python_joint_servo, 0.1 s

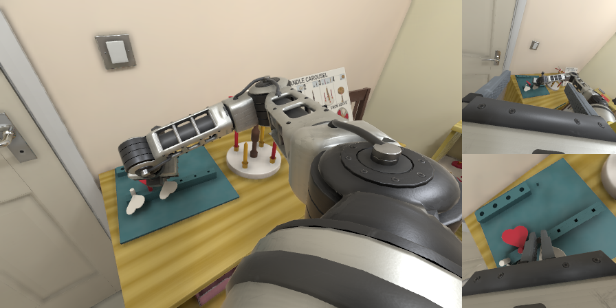R joints 82 56 -101 108 -136 86 109, 493 -343 78, 39 -46 -80, -76 -65 0, 10. L joints 62 32 13 126 -81 95 24, 345 166 499, 45 -88 -17, -86 -48 20, 110. Torso joints 418. Base. Head -58 37. Camera 87 -74 486, 43 -68 -60, -84 -54 0
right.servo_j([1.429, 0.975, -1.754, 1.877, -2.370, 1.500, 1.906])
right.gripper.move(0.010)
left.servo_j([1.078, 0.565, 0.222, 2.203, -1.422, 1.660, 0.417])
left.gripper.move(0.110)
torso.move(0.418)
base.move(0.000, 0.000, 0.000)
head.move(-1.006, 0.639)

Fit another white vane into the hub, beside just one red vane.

right.servo_j([1.479, 1.010, -1.722, 1.920, -2.327, 1.538, 1.851])
right.gripper.move(0.000)
